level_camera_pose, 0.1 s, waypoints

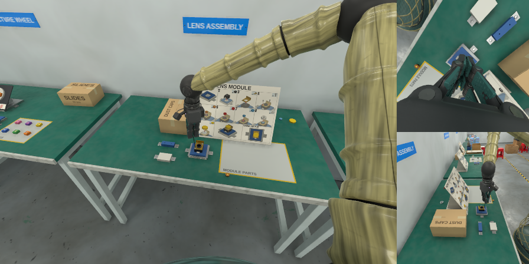R -25 526 600, 0 100 -1, -30 1 95, 2. Base. Camera 667, 0 65 76, 100 0 0
R494632400500600499470501595002 B500500500

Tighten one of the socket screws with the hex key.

R494632402500600500554501584000
